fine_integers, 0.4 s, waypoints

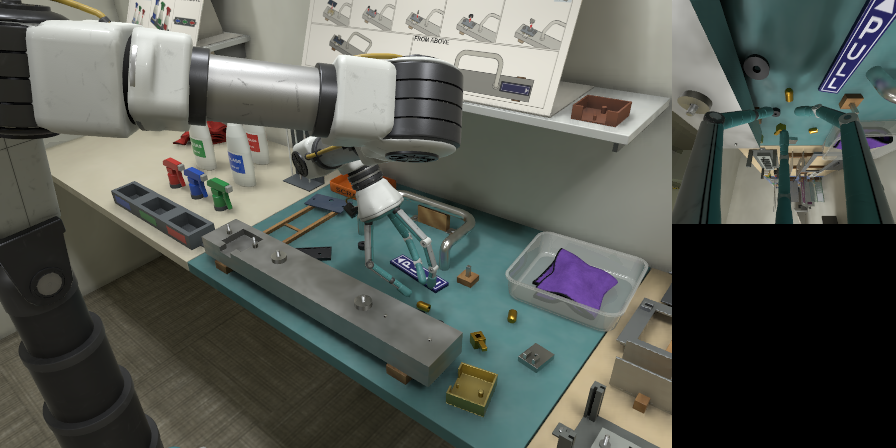R 497 -338 67, -1 -53 -85, 85 -45 27, 38, tips 0 -25 200, 22 13 200, -21 13 200. Base. Camera -146 -763 672, 61 59 -52, 66 -75 -8
49738,-33788,6702,22967,12805,-3841,3766,0,-2538,19950,2188,1263,19982,-2147,1291,19976,0,0,0

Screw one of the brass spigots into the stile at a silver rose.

49755,-33635,6175,21903,9472,-3552,3771,0,-2542,19947,2192,1269,19976,-2147,1299,19971,4,-5,1
